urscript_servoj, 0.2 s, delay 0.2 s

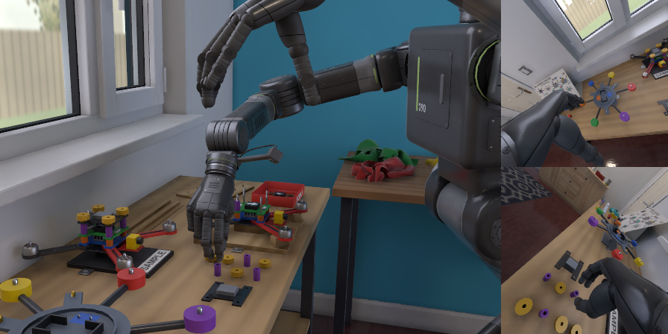R joints 76 20 -92 84 80 -44 -8, 490 50 813, 0 0 -100, 33 95 0, 26, tips 15 26 125, 24 67 126, 7 67 125, -10 41 66, -22 39 59. L joints 96 75 -59 108 81 -90 30, 450 386 1136, 0 0 -100, -100 0 0, 96, tips 15 12 123, 21 -106 124, 4 -106 125, -13 -107 122, -28 -104 102. Torso joints 276. Camera 509 978 1194, -8 -97 -23, -100 8 2
servoj([1.3342, 0.3493, -1.6103, 1.4583, 1.4021, -0.7655, -0.1460]) # right
rq_move(187) # right
set_thumb([0.015, 0.026, 0.125]) # right
set_index([0.024, 0.067, 0.126]) # right
set_middle([0.007, 0.067, 0.125]) # right
set_ring([-0.010, 0.041, 0.066]) # right
set_little([-0.022, 0.039, 0.059]) # right
servoj([1.6772, 1.3073, -1.0352, 1.8790, 1.4183, -1.5778, 0.5309]) # left
rq_move(0) # left
set_thumb([0.015, 0.012, 0.123]) # left
set_index([0.021, -0.106, 0.124]) # left
set_middle([0.004, -0.106, 0.125]) # left
set_ring([-0.013, -0.107, 0.122]) # left
set_little([-0.028, -0.104, 0.102]) # left
set_torso([0.276])

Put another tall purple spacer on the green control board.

servoj([1.3248, 0.3470, -1.6140, 1.4517, 1.3875, -0.7548, -0.1404]) # right
set_thumb([0.015, 0.026, 0.124]) # right
set_ring([-0.010, 0.040, 0.065]) # right
set_little([-0.021, 0.039, 0.059]) # right
servoj([1.6767, 1.3077, -1.0354, 1.8782, 1.4186, -1.5769, 0.5300]) # left
